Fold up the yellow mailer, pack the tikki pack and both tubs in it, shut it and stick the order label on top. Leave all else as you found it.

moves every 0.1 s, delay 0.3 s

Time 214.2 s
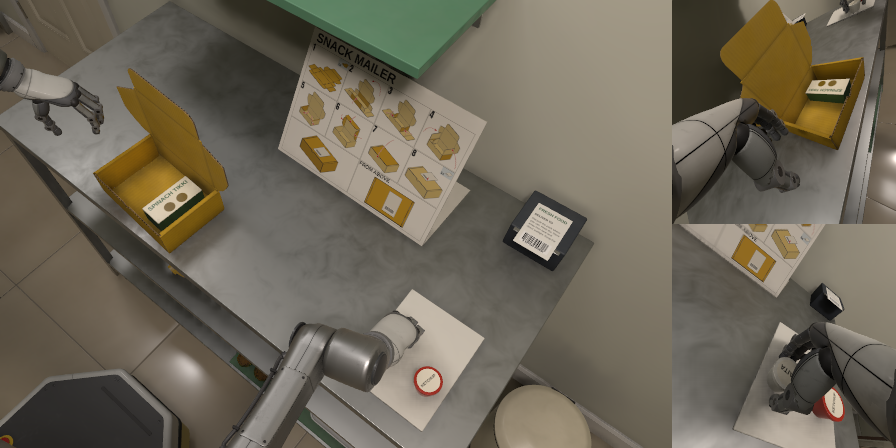C558 R525749338500600499568500573055t513515634i525586636m506586635r489586631e451683254 L363721450500600500402500481063t512489634i525409636m506409635r489409631e252685432

Rt501504500i500494500m500495500r500495500
Rt501504500i500494500m500495500r500495500
Rt500499500i500494500m501500500r500495500
R499485500t500504499i500498499m500499499r500495500
R499460500t501509499i499497499m500498499
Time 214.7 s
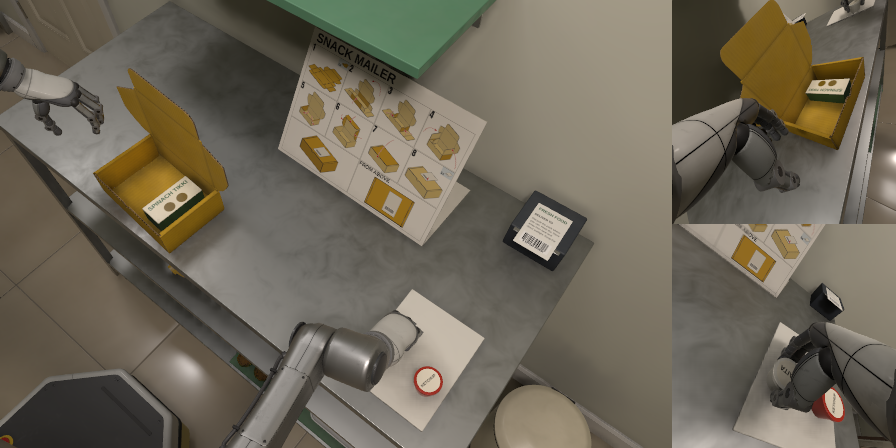C558 R525749338500600499568500573041t514521634i525577636m506578636r489578631e451683254 L363721450500600500402500481063t512489634i525409636m506409635r489409631e252684432

R490447504t501514498i499495499m500497499
R475452512t501512498i499494499
R461468520t501512498i499492498m500495499r500498500
R451484527t501511498m500494499
R445496530t501511498
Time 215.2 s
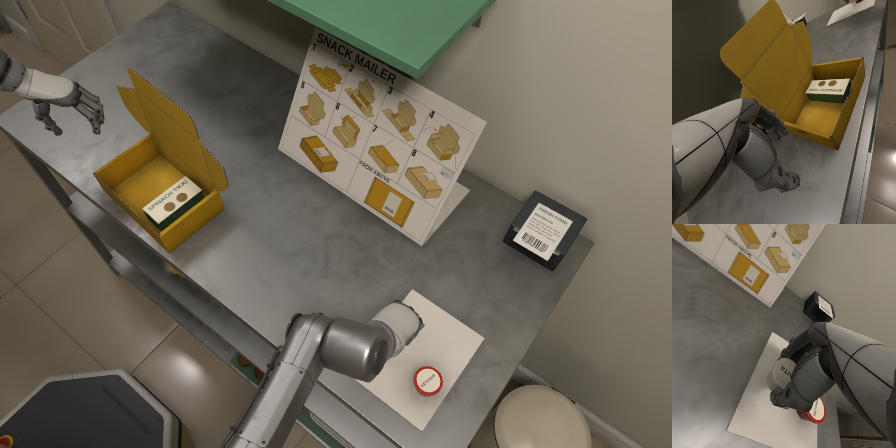C558 R523736339500600500568500573039t514522634i525576636m506578635r489572631e453677250 L363721450500600500402500481063t512489634i525409636m506409635r489409631e252684432

R444499530t501511498
R445499529t501512498
R444499530t501512498
R444499530t501512498
R444498530t500512498
